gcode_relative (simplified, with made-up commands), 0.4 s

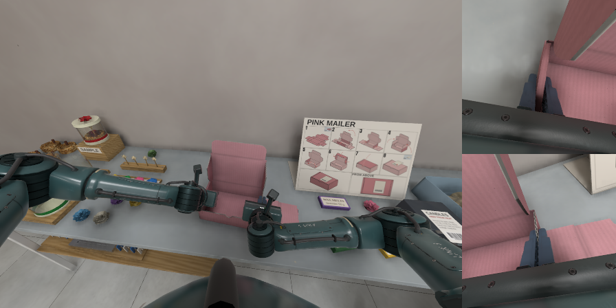R 453 -132 47, 85 -25 -47, -28 -96 0, 2. L 495 73 34, 63 -12 -77, -26 -96 -7, 11. Base. Camera 114 -3 527, 79 -3 -61, -4 -100 0

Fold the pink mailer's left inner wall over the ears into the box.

T1 G91 G1 X0.0 Y0.0 Z0.0 A0.0 B0.0 C0.0 S0.0
T2 G91 G1 X-0.9 Y-1.6 Z-16.1 A0.0 B0.0 C0.0 S8.5
